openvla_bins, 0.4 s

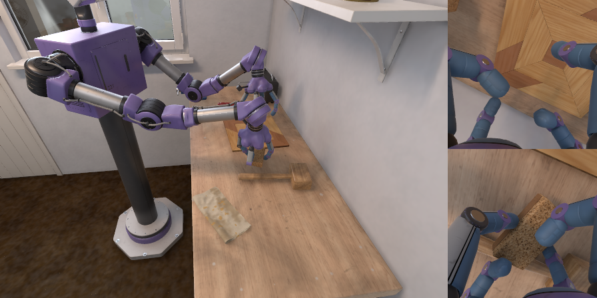R 133 22 1052, 6 61 79, 96 19 -21, 56, tips 0 -20 178, 34 0 132, 1 55 185, -34 0 132. L 184 -186 1192, 11 91 39, -94 -3 33, 110, tips 0 65 179, 34 0 132, 0 -65 179, -35 0 133. Camera 754, 1 -78 -63

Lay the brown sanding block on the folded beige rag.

99 147 77 121 99 105 54 128 128 128 128 128 128 128 128 128 128 128 128 128 128 128 128 128 128 143 128 128 128 128 128 128 128 128 128 128 128 128
